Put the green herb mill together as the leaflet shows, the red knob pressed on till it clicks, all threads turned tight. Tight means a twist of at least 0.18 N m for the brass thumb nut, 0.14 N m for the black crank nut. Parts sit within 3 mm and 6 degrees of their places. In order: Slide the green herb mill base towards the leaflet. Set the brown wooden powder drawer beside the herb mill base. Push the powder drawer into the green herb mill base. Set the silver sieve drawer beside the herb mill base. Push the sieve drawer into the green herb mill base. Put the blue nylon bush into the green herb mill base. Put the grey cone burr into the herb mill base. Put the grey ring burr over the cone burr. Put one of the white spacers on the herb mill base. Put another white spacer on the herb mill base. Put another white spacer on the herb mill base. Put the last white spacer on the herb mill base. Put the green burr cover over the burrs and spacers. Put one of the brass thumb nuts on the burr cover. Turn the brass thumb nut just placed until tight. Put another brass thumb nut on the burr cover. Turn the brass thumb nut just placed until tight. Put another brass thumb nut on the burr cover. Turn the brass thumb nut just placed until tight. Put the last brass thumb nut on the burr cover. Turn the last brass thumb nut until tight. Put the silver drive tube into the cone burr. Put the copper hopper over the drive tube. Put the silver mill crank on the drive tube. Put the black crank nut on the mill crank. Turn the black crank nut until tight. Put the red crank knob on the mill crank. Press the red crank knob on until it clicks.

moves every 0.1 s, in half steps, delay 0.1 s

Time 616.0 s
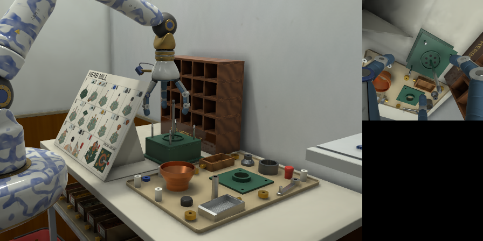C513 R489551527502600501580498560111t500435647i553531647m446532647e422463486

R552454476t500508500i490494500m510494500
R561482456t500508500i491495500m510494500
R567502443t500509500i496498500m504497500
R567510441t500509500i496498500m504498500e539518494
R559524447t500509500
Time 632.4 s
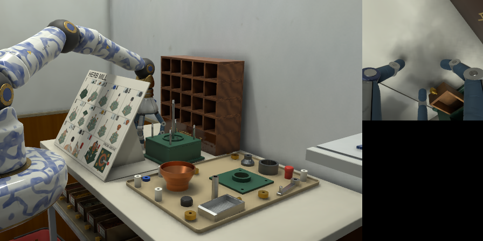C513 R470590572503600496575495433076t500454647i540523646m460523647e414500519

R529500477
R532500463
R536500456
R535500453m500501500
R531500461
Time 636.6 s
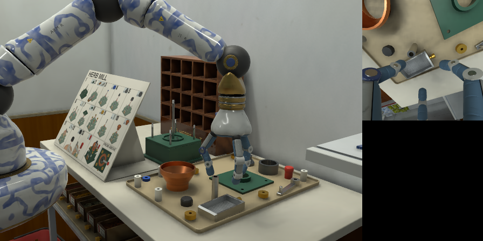C513 R530575446501600494594497467071t500456647i538522646m462522646e457479469

R500500500
hold
hold
R504522501
R506546502
R508560502
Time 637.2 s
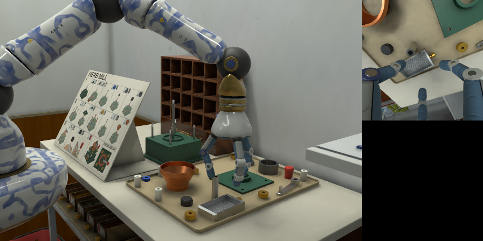C513 R530576446501600494594497467071t500456647i538522646m462522646e458480469

R506558502
R504550501
R502540499
R500522500
hold
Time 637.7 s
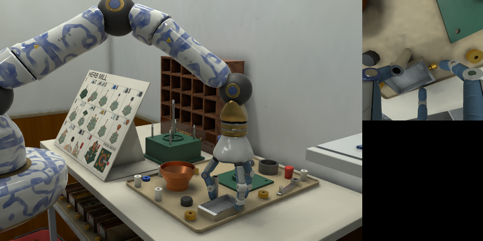C513 R532590446501600494594497467071t500456647i538522646m462522646e463487469

hold
R500500500
Rt500503500i498498500m502499500
Rt500505500i496497500m504498500
Rt500505500
Rt500505500i496498500m504498500
Rt500500499i496498500m499500500
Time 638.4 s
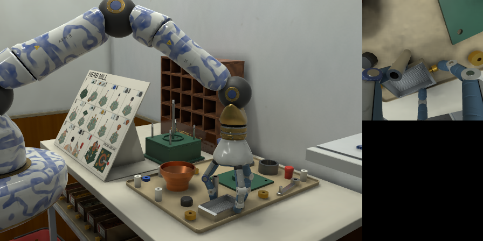C513 R531591446501600494594497467065t500460647i535520646m464521646e463488469

Rt500501500i499500500m500499500
Rt500506499i495497499m506496499
Rt500511498i490494497m513493497
R500494500t500513497i487492496m516491496
R500470500
R499438502t500511497m513490496
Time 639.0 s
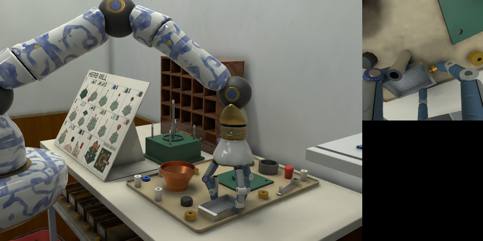C513 R531591446501600494594497467060t500462647i532518646m466521646e463487469

R495408511
R489392526500496500500e457450514
R475398555500484500500
R464414583499472502500
R456432602499466502500
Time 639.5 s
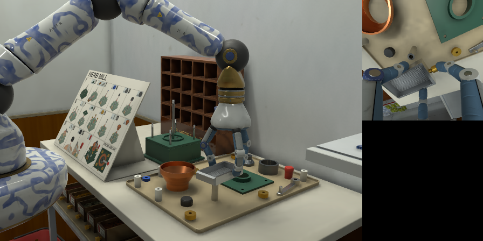C513 R529569452502600494596496472059t500462647i531518646m467520646e454476471

R454442610501466502500
R452446611501466502500
R452446611501466502500
R453446610499466502500
R454444612499466502500i488494497m512489496
